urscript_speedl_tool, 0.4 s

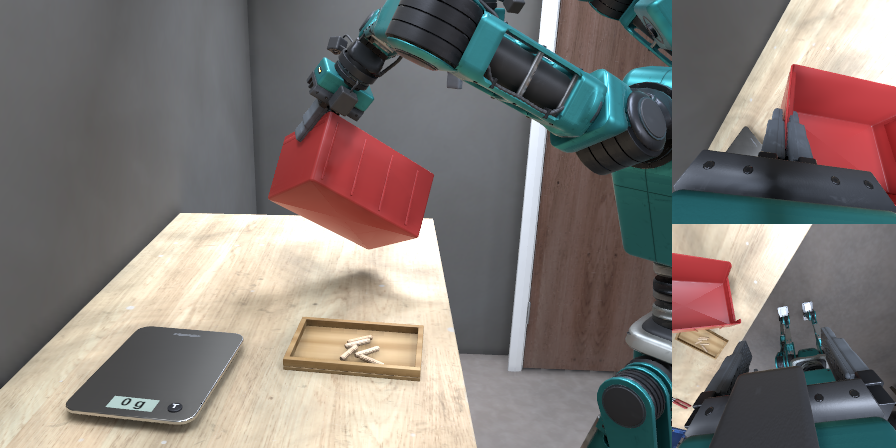R 249 128 1187, 0 100 0, 76 0 65, 94. L -51 203 1067, -59 78 22, 79 51 32, 7. Camera 482, 0 32 95, 100 0 0

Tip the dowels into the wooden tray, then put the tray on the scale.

speedl(in_tool([0.000, 0.000, 0.000, 0.00, 0.00, 0.00]), a=5) # right
rq_move(0) # right
speedl(in_tool([0.086, 0.118, 0.124, -0.18, 0.41, -0.85]), a=5) # left
rq_move(255) # left
